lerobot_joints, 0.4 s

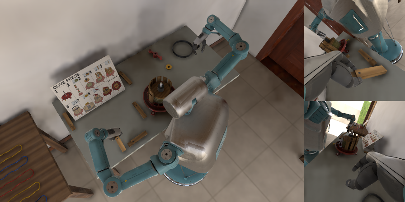R joints 70 120 -62 87 148 -96 -72, 262 -541 946, -26 22 -94, 64 77 1, 19, tips 15 23 125, 15 71 126, 6 43 74. L joints 90 59 -68 101 119 -89 -75, 465 242 842, 1 0 -100, 47 88 0, 13, tips 15 -27 124, 15 -66 125, 7 -44 66. Torso joints 147. Base. Camera 114 457 2107, 20 -39 -90, -88 -48 1
{"right_j1.pos": 69.8, "right_j2.pos": 120.3, "right_j3.pos": -61.7, "right_j4.pos": 87.2, "right_j5.pos": 148.4, "right_j6.pos": -96.3, "right_j7.pos": -71.7, "right_grip.pos": 20, "right_thumb_x.pos": 14.6, "right_thumb_y.pos": 22.9, "right_thumb_z.pos": 124.5, "right_index_x.pos": 15.2, "right_index_y.pos": 70.7, "right_index_z.pos": 125.7, "right_middle_x.pos": 6.5, "right_middle_y.pos": 43.2, "right_middle_z.pos": 73.8, "left_j1.pos": 89.5, "left_j2.pos": 58.7, "left_j3.pos": -68.4, "left_j4.pos": 101.2, "left_j5.pos": 118.5, "left_j6.pos": -88.9, "left_j7.pos": -75.3, "left_grip.pos": 13, "left_thumb_x.pos": 15.1, "left_thumb_y.pos": -27.0, "left_thumb_z.pos": 124.5, "left_index_x.pos": 15.2, "left_index_y.pos": -65.7, "left_index_z.pos": 125.4, "left_middle_x.pos": 6.6, "left_middle_y.pos": -43.7, "left_middle_z.pos": 66.1, "t1.pos": 147.3, "forward.pos": 0.0, "left.pos": 0.0, "turn_left.pos": 0.0}

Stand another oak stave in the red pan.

{"right_j1.pos": 69.8, "right_j2.pos": 120.3, "right_j3.pos": -61.7, "right_j4.pos": 87.1, "right_j5.pos": 148.4, "right_j6.pos": -96.3, "right_j7.pos": -71.7, "right_grip.pos": 20, "right_thumb_x.pos": 14.7, "right_thumb_y.pos": 22.6, "right_thumb_z.pos": 124.6, "right_index_x.pos": 15.1, "right_index_y.pos": 71.1, "right_index_z.pos": 125.6, "right_middle_x.pos": 6.4, "right_middle_y.pos": 43.4, "right_middle_z.pos": 73.9, "left_j1.pos": 89.7, "left_j2.pos": 59.4, "left_j3.pos": -68.1, "left_j4.pos": 101.9, "left_j5.pos": 119.1, "left_j6.pos": -89.3, "left_j7.pos": -74.9, "left_grip.pos": 0, "left_thumb_x.pos": 15.7, "left_thumb_y.pos": -34.5, "left_thumb_z.pos": 122.9, "left_index_x.pos": 16.1, "left_index_y.pos": -58.3, "left_index_z.pos": 123.7, "left_middle_x.pos": 6.5, "left_middle_y.pos": -43.7, "left_middle_z.pos": 66.0, "t1.pos": 147.2, "forward.pos": 0.0, "left.pos": 0.2, "turn_left.pos": 0.0}
